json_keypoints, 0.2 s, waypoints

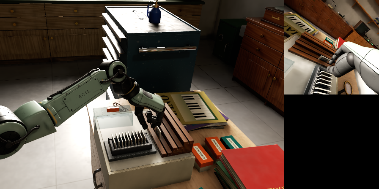R 599 299 212, 5 -1 -100, 100 -2 5, 1, tips 19 41 148, 22 71 150, 8 53 80, -13 50 72. Base. Camera 416 -412 771, 17 84 -51, 98 -16 7
{"arm": {"points": [592.1, 299.6, 332.1, 588.0, 298.8, 211.7, 609.3, 298.4, 212.9], "thumb": [19.4, 41.4, 148.0], "index": [21.7, 71.1, 149.8], "middle": [8.2, 52.7, 80.3], "ring": [-13.4, 49.7, 71.8]}, "base": [0.0, 0.0, 0.000]}

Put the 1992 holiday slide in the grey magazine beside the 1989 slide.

{"arm": {"points": [630.0, 319.2, 321.8, 629.3, 320.0, 201.3, 652.1, 319.8, 203.3], "thumb": [19.4, 40.1, 149.0], "index": [22.5, 70.7, 149.9], "middle": [8.2, 52.3, 88.0], "ring": [-13.4, 48.8, 78.1]}, "base": [-0.3, 0.0, 0.000]}
